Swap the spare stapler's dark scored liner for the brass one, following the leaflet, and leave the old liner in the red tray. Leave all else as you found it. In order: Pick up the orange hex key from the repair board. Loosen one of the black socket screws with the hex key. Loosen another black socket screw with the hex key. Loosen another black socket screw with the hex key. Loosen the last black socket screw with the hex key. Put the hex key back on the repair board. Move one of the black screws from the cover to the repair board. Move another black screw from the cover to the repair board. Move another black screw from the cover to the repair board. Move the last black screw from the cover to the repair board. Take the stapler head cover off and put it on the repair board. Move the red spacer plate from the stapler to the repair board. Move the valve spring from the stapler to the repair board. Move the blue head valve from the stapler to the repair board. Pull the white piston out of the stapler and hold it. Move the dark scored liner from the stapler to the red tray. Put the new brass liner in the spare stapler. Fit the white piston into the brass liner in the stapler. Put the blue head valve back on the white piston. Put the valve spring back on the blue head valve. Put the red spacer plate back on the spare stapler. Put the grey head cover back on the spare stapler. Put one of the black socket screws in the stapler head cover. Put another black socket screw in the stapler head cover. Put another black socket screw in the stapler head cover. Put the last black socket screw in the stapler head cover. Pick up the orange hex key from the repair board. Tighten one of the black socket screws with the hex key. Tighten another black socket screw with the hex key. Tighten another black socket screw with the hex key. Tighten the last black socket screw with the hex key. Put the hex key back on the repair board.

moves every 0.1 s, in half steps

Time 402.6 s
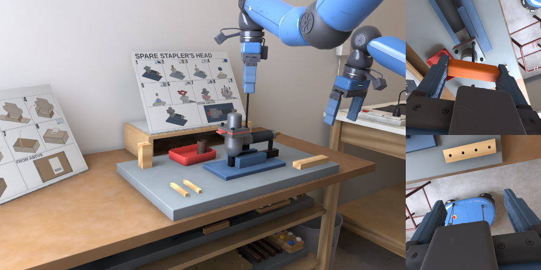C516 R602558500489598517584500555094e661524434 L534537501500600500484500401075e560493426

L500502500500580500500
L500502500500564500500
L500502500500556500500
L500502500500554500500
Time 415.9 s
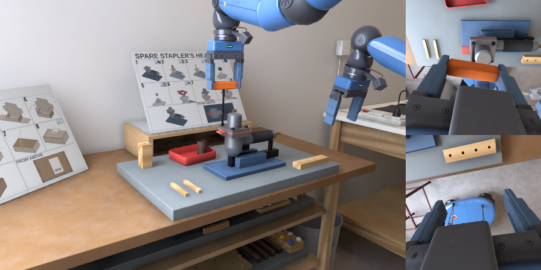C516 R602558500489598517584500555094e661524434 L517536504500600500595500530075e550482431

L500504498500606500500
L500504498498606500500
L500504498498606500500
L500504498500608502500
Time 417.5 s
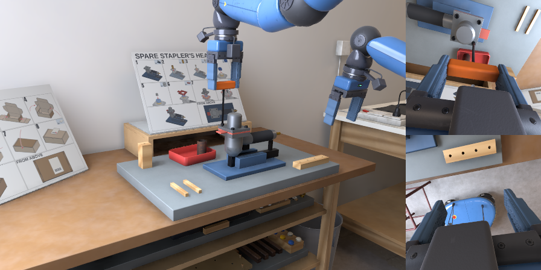C516 R602558500489598517584500555094e661524434 L517536504500600500423500436075e551483431

L500490498500414500500
L500496498500398500500
L500498500500396500500
L500500500500396500500
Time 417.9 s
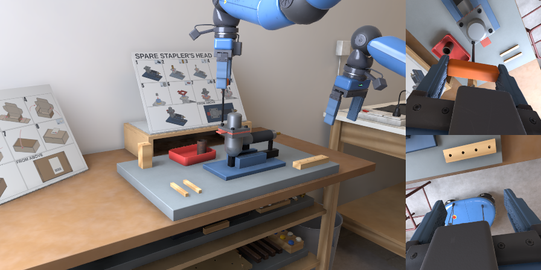C516 R602558500489598517584500555094e661524434 L517535504500600500491500400075e550482432

L502502500500396500500
L502500498500396500500
L500498498500396500500
L500498498500394500500
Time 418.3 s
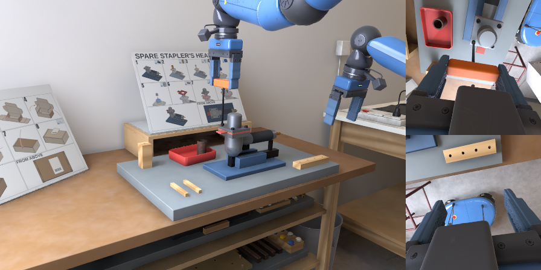C516 R602558500489598517584500555094e661524434 L517535504500600500566500425075e551482431

L502498500500394500500
L502500500500396498500
L500500500500396498500
L500500500500394500500
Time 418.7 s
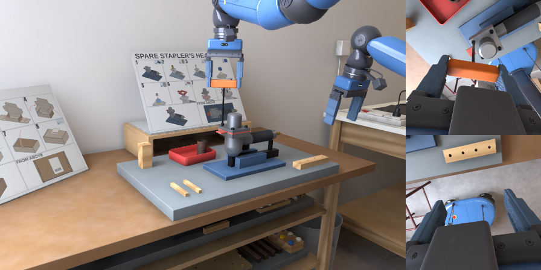C516 R602558500489598517584500555094e661524434 L517535504500600499600500496075e550482432

L502498500500394500500
L502498500500396500500
L502498500500396500500
L500500500500396500500
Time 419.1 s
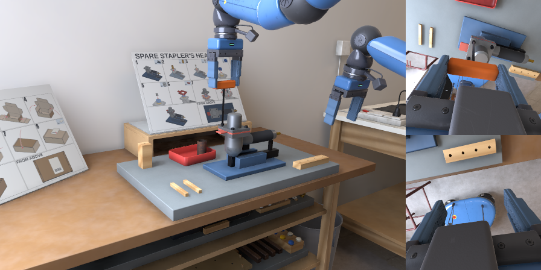C516 R602558500489598517584500555094e661524434 L517535504500600500571500570075e550482432

L500500500500396500500
L500500500500394500500
L500500500500394500500
L500500500500396500500
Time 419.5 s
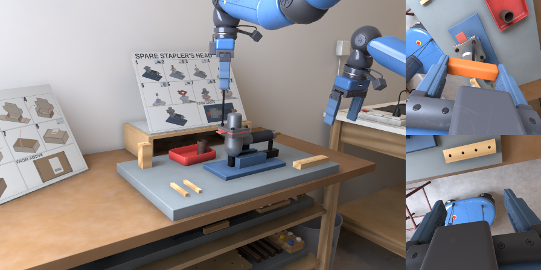C516 R602558500489598517584500555094e661524434 L517535504501600500498500600075e550482432

L500500498500396500500
L500500498500394500500
L500500500500394500500
L500500500500396500500
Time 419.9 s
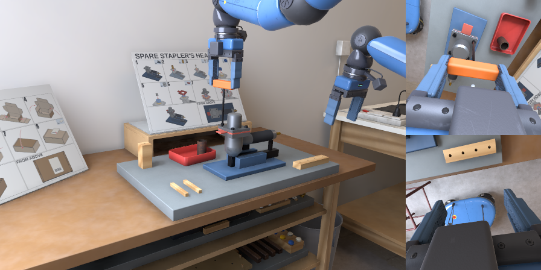C516 R602558500489598517584500555094e661524434 L517535504500600501426500567075e550482431

L500502498500404500500
L500504498498440500500
L500506500498480500500
L500510498
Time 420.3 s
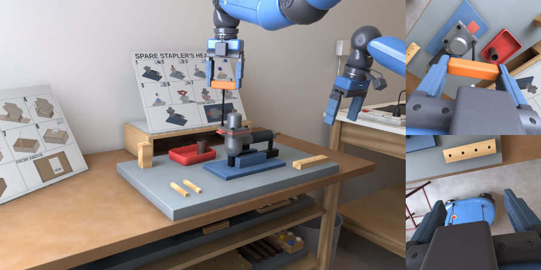C516 R602558500489598517584500555094e661524434 L517535505500600501407500536075e551482432

L500512498
hold
hold
L500508498
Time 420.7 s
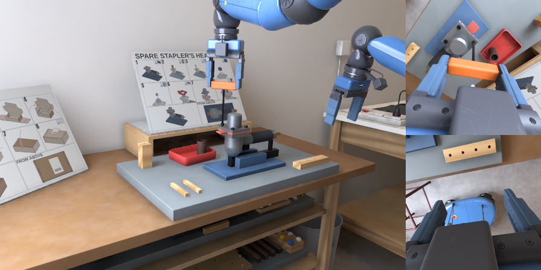C516 R602558500489598517584500555094e661524434 L517536505500600501407500535075e551482432

L500504498498508500500
L500504498498546500500
L500504498500586500500
L500504498500604500500
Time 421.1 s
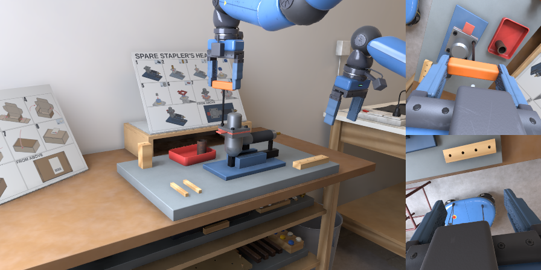C516 R602558500489598517584500555094e661524434 L517536504500600501430500572075e551482431

L500504498500608500500
L500504498500606500500
L500504498498606502500
L500504500498608502500
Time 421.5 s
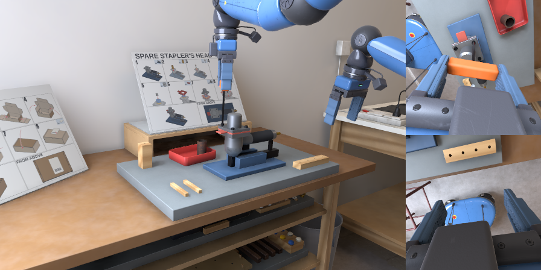C516 R602558500489598517584500555094e661524434 L518536504500600500505500600075e551482431

L500504498500608500500
L500504498500606500500
L500504500500608500500
L500504500500608500500
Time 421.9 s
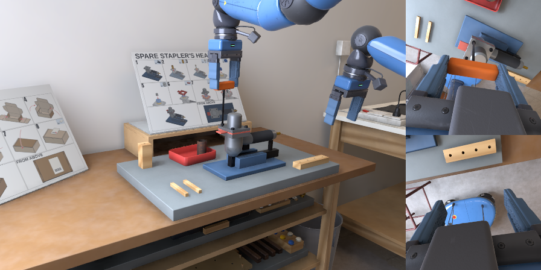C516 R602558500489598517584500555094e661524434 L517536504500600500576500565075e550482431

L500504500500606500500
L500504500500608500500
L500504500500608500500
L500504500500608500500
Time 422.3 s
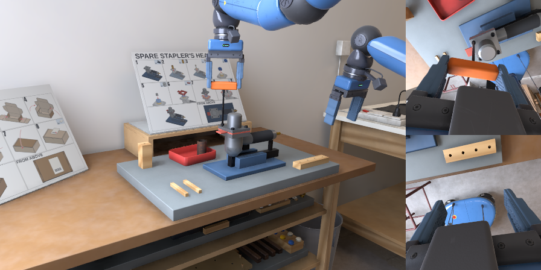C516 R602558500489598517584500555094e661524434 L517536504500600500599500490075e550482432

L500504500500608500500
L500504500500608500500
L500504500500606500500
L500504500500606500500
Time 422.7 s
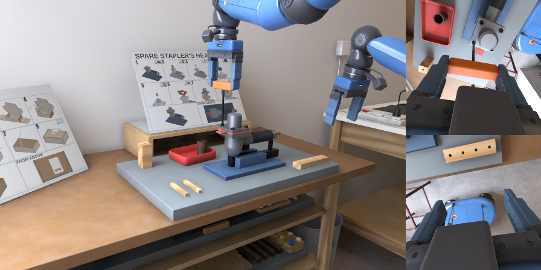C516 R602558500489598517584500555094e661524434 L517536504500600500561500421075e550482432

L502504500500608500500
L502504500500608500500
L502504500500608500500
L500504500500608500500
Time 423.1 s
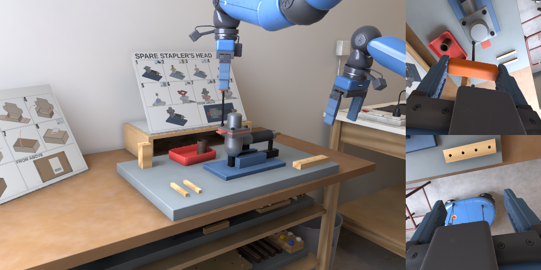C516 R602558500489598517584500555094e661524434 L517536504499600500484500401075e551482431

L500504500498606500500
L500504500498606500500
L502504498500600500500
L500496498500562500500
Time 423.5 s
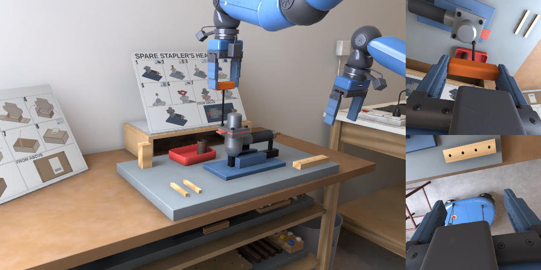C516 R602558500489598517584500555094e661524434 L517536504499600501422500438075e551482431

L500490498498516498500
L500490498498460498500
L502494498500416500500
L502498498500398502500
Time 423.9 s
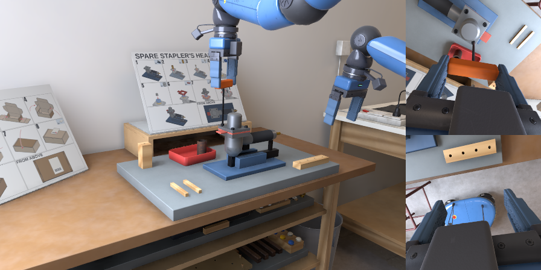C516 R602558500489598517584500555094e661524434 L517535504500600500452500412075e550482432

L500498500500396500500
L500498500500396500500
L500500500500396500500
L500500500500396500500
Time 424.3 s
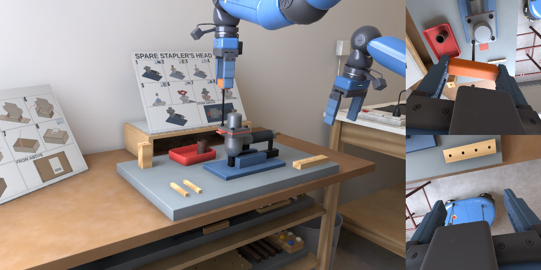C516 R602558500489598517584500555094e661524434 L517535504500600500530500405075e551482432

L500498498500394500500
L502498498500394500500
L502500498500396500500
L502500500500396500500
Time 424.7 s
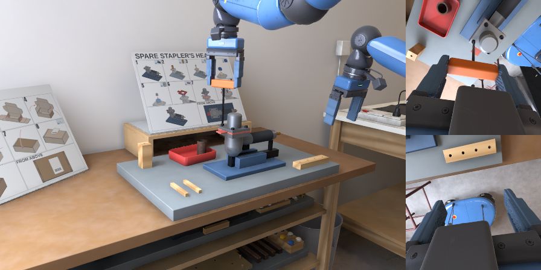C516 R602558500489598517584500555094e661524434 L517535504500600499590500457075e551482432

L502500500500396500500
L500498500500394500500
L500498500500394500500
L500498500502396500500
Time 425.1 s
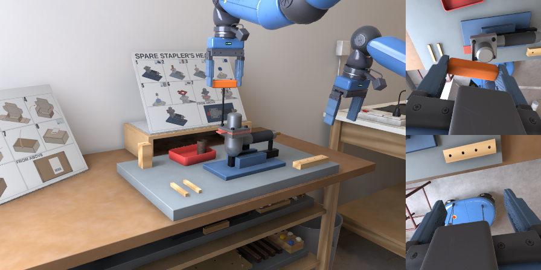C516 R602558500489598517584500555094e661524434 L517534504500600499593500536075e551482432

L502500500502396500500
L502500500500396498500
L500498500500394498500
L500498500500394500500
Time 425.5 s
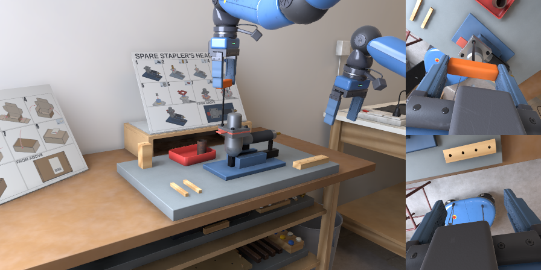C516 R602558500489598517584500555094e661524434 L517534504501600500537500593075e550482432

L500500500500396500500
L500500500500396500500
L500498500500396500500
L500498500500394500500
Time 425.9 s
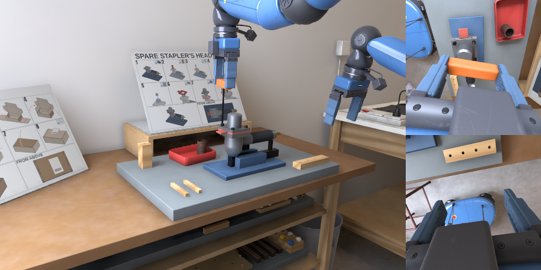C516 R602558500489598517584500555094e661524434 L517535504501600500459500591075e550482432

L500498500500394500500
L500500500500396500500
L500500500500404500500
L500504500500440500500
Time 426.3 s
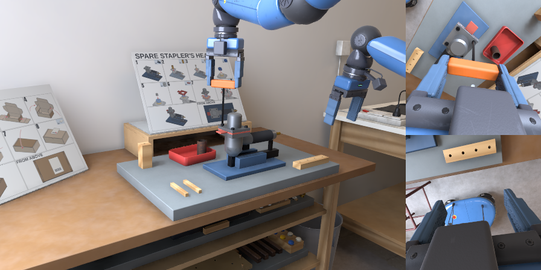C516 R602558500489598517584500555094e661524434 L517535504500600500408500539075e550482432

L500506500500480502500
L500508498
L500508498
hold
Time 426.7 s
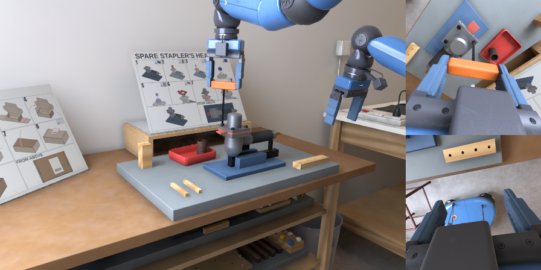C516 R602558500489598517584500555094e661524434 L517536504500600501407499535075e551482431

hold
hold
L500504498500546500500
L500504498500590500500
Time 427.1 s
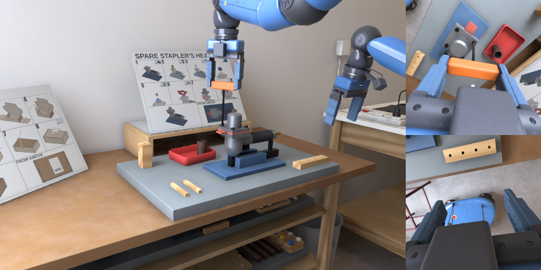C516 R602558500489598517584500555094e661524434 L517536504500600501418500557075e551482431

L500504498500604500500
L500504498498606500500
L500504500498608502500
L500504498500608502500
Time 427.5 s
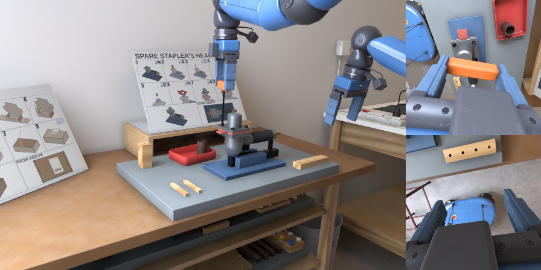C516 R602558500489598517584500555094e661524434 L518536504500600500484500599075e551482432

L500504498500606500500
L498504498500606500500
L498504500500608500500
L500504500498608500500
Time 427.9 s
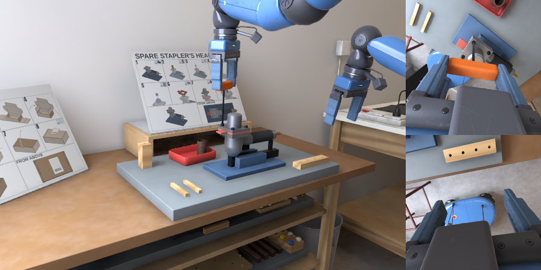C516 R602558500489598517584500555094e661524434 L517536504501600500561499579075e550482431

L500504500500608502500
L500504500500606500500
L500504500500606500500
L500504500500606500500
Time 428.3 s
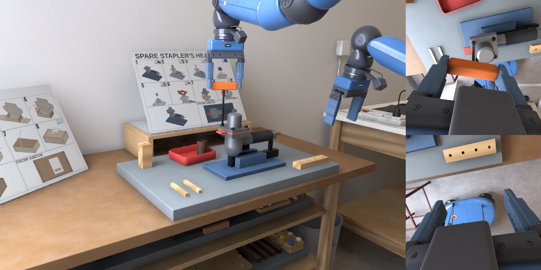C516 R602558500489598517584500555094e661524434 L517536504500600500599500510075e550482432

L500504500500606500500
L500504500500608500500
L500504500500608500500
L500504500500608500500
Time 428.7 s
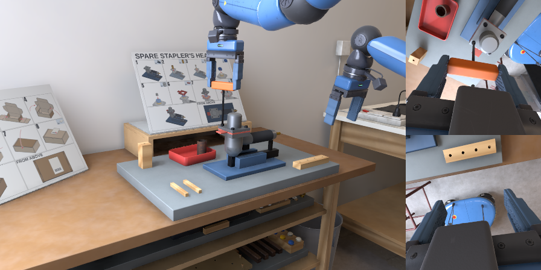C516 R602558500489598517584500555094e661524434 L517536504500600500575500434075e550482432

L500504500500608500500
L500504500500606500500
L500504500500606500500
L502504500500606500500
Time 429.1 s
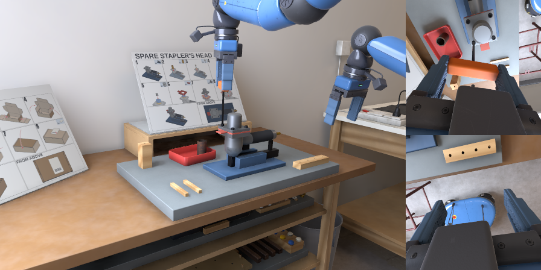C516 R602558500489598517584500555094e661524434 L517536504500600500504500400075e551482432

L502504500500606500500
L500504500498608500500
L500504500498608500500
L500502498500600500500
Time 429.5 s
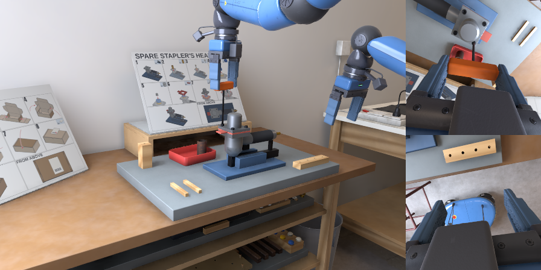C516 R602558500489598517584500555094e661524434 L517536505499600500431500428075e551482432

L500496498500562500500
L500490498500514500500
L500490498498458500500
L500494498498416500500
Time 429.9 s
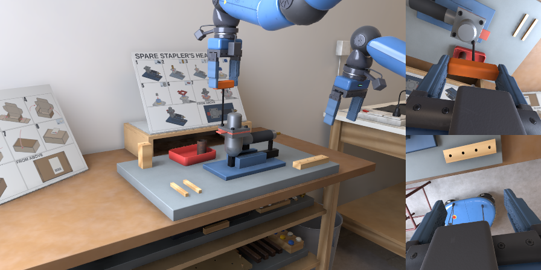C516 R602558500489598517584500555094e661524434 L517535504500600500436500423075e551482432

L502496500500400500500
L502498500500396500500
L500500498500394500500
L500500498500394500500
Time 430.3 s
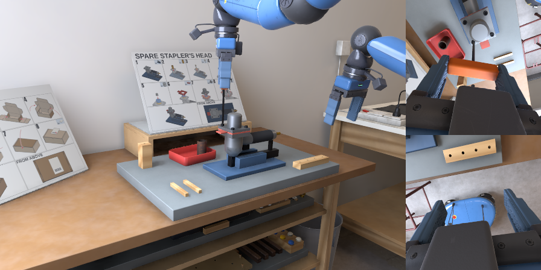C516 R602558500489598517584500555094e661524434 L517535504500600499511500401075e551482432

L500500498500396500500
L500498500500396500500
L502498500500394500500
L502500500500394500500
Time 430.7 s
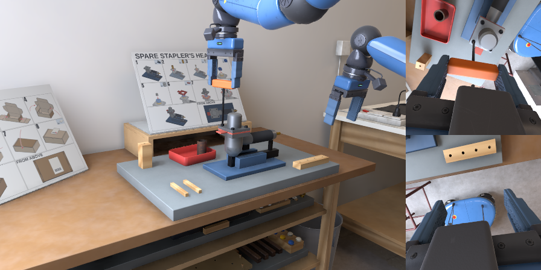C516 R602558500489598517584500555094e661524434 L517535504500600499580500440075e550482432

L502500500500396500500
L500498500500396500500
L500498500502396500500
L500500498502396500500
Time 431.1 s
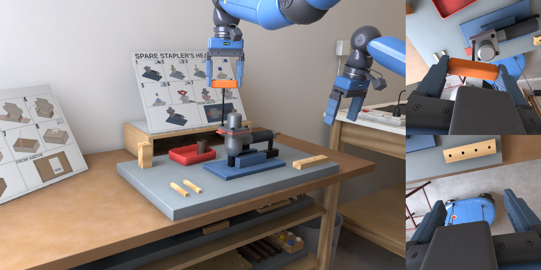C516 R602558500489598517584500555094e661524434 L517535504500600500599500516075e551482432

L502500498500394500500
L502498500500394500500
L502498502500396500500
L500500500500396498500
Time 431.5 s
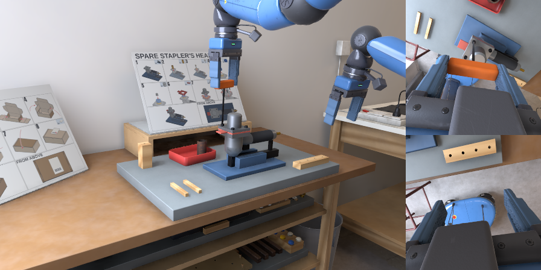C516 R602558500489598517584500555094e661524434 L518535504500600500556500583075e551482432

L500498500500396500500
L500498500500394500500
L500500500502394500500
L500500500502396500500
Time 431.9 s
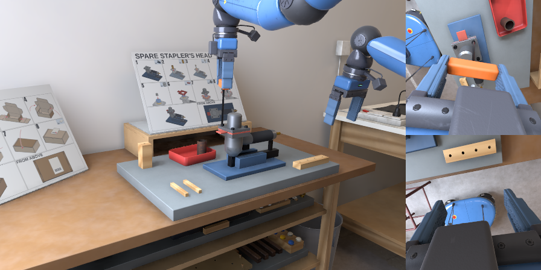C516 R602558500489598517584500555094e661524434 L517535504500600500477500597075e551482431

L500498500500396500500
L500498500500396500500
L500500500500394500500
L500500500500402500500
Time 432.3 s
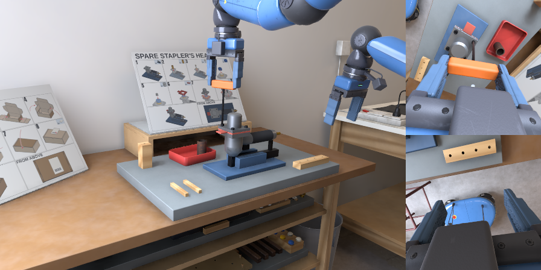C516 R602558500489598517584500555094e661524434 L517535504500600500414500551075e551482432

L500502500500440500500
L502508498
L502508498
L500508500500500500500
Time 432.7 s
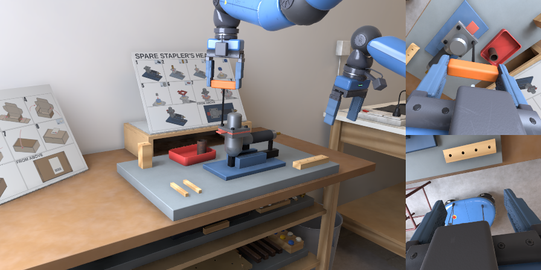C516 R602558500489598517584500555094e661524434 L517535504499600501407499536075e551482431

L500510500
hold
hold
hold
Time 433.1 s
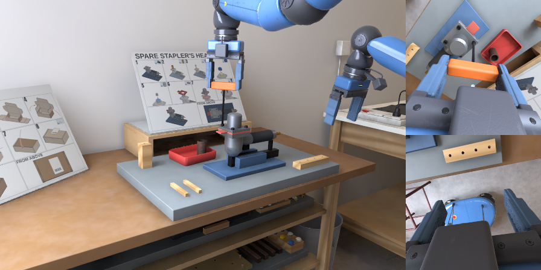C516 R602558500489598517584500555094e661524434 L517536505500600500407500535075e551482431

L500500498
L500498498500508500500
L500498498500544500500
L500498498498582500500
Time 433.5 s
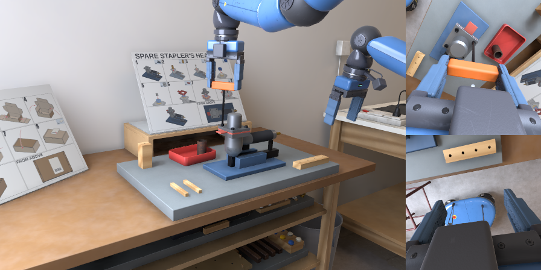C516 R602558500489598517584500555094e661524434 L517536504500600501418500557075e551483431

L500498500498598502500
L500498498500600502500
L500498498500600500500
L500498498500602500500
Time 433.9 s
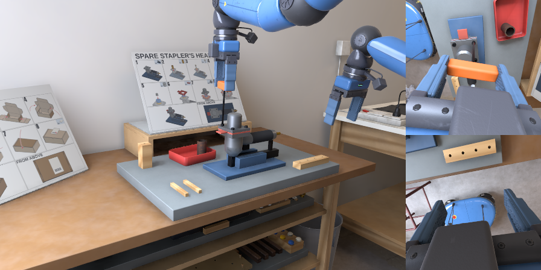C516 R602558500489598517584500555094e661524434 L517536504501600501481500598075e551483431

L500498500500602500500
L500498500500602502500
L500498500500600502500
L500498500500600502500
